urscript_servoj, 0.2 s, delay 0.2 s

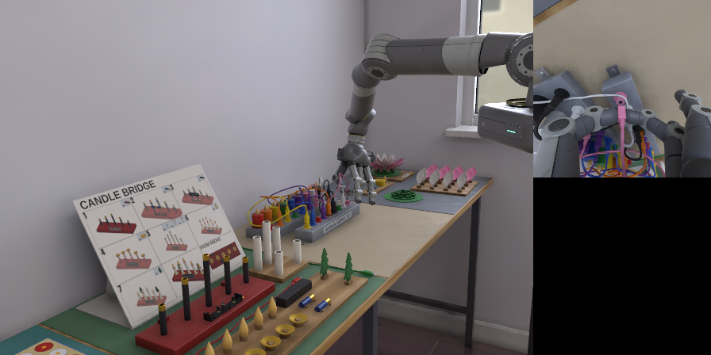R joints 42 85 -52 68 -77 -84 -16, 359 -574 72, 21 18 -96, -43 90 7, 5, tips 0 -17 158, 30 95 176, 0 12 159, -30 95 176. Torso joints 916. Base. Camera 798 1182 570, -9 -97 -23, -99 10 -4
servoj([0.7265, 1.4794, -0.9123, 1.1790, -1.3407, -1.4702, -0.2848])
rq_move(246)
set_thumb([0.000, -0.017, 0.158])
set_index([0.030, 0.095, 0.176])
set_middle([0.000, 0.012, 0.159])
set_ring([-0.030, 0.095, 0.176])
set_torso([0.916])
set_base([0.000, 0.000, 0.0000])

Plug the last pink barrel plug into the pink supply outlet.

servoj([0.7329, 1.4966, -0.9075, 1.1600, -1.3382, -1.4602, -0.2841])
rq_move(255)
set_thumb([0.000, 0.003, 0.145])
set_middle([0.000, -0.019, 0.137])
set_base([0.000, 0.000, -0.0001])
